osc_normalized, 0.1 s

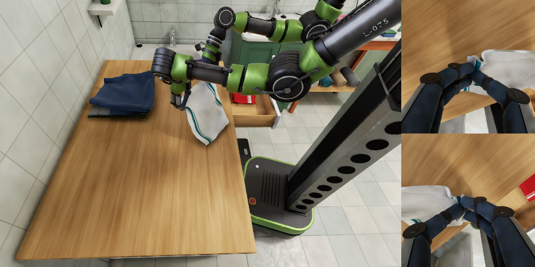R 541 -44 1005, 0 0 -100, -36 -93 0, 0, tips 0 -17 144, 12 -2 145, -12 -1 144. L 603 151 990, 0 1 -100, -28 -96 -1, 0, tips 0 13 144, 12 -1 146, -12 -1 146. Base. Camera 380 705 1564, 15 -60 -78, -96 -28 3

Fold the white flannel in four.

[-0.003, -0.004, -0.001, 0.000, 0.001, 0.014, 1.00, 0.000, 0.000, 0.000, 0.000, 0.000, 0.000, 0.000, 0.000, 0.000, -0.013, 0.004, 0.048, -0.013, -0.005, 0.014, 1.00, 0.000, 0.000, 0.000, 0.000, 0.000, 0.000, 0.000, 0.000, 0.000, 0.000, 0.000, 0.000]
